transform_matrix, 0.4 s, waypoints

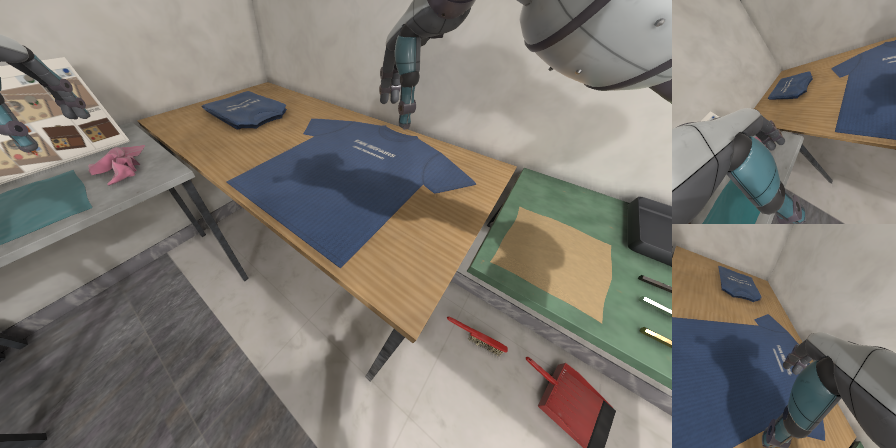R 725 -150 285, 0 -1 -100, 100 4 0, 102, tips 22 -3 153, 30 118 155, 6 119 154. L 680 480 284, 0 0 -100, -100 -5 0, 102, tips 22 3 153, 30 -118 155, 6 -119 154. Base. Head -3 48. Camera 254 -4 459, 67 -4 -74, -5 -100 0
right matrix: -0.045 0.999 -0.003 0.725 0.999 0.045 -0.011 -0.150 -0.010 -0.004 -1.000 0.285; gripper: 0.102; thumb: 0.022 -0.003 0.153; index: 0.030 0.118 0.155; middle: 0.006 0.119 0.154
left matrix: 0.047 -0.999 0.002 0.680 -0.999 -0.047 -0.001 0.480 0.001 -0.002 -1.000 0.284; gripper: 0.102; thumb: 0.022 0.003 0.153; index: 0.030 -0.118 0.155; middle: 0.006 -0.119 0.154
base: 0.000 0.000 0.000
head: -0.052 0.837

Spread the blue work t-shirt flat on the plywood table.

right matrix: -0.146 0.989 0.011 0.782 0.989 0.147 -0.028 -0.194 -0.029 0.007 -1.000 0.276; gripper: 0.069; thumb: 0.022 0.015 0.153; index: 0.030 0.101 0.155; middle: 0.006 0.102 0.154
left matrix: 0.152 -0.988 0.002 0.667 -0.988 -0.152 -0.002 0.408 0.002 -0.002 -1.000 0.276; gripper: 0.069; thumb: 0.021 -0.015 0.153; index: 0.030 -0.101 0.155; middle: 0.006 -0.102 0.154
